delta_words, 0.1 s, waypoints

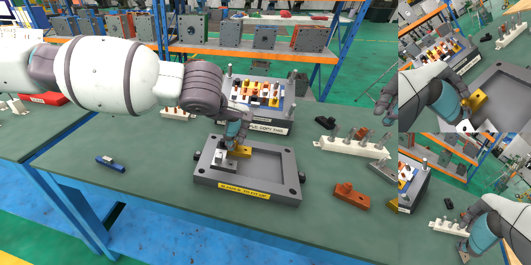R 451 230 372, -1 100 0, 54 1 84, 24, tips 21 36 153, 34 80 155, 9 81 155. L 109 361 425, 11 99 3, -55 8 -83, 19, tips 21 -36 153, 33 -76 154, 7 -77 155. Base. Camera 423, 0 61 79, 100 0 0

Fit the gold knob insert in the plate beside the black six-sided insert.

R right 8 away 28 cw 6 tipright 1 open 1t500499500i500500500m500501500 L left 1 up 10 tipaway 0 open 12t500506500i500490499m501494500 B500500500
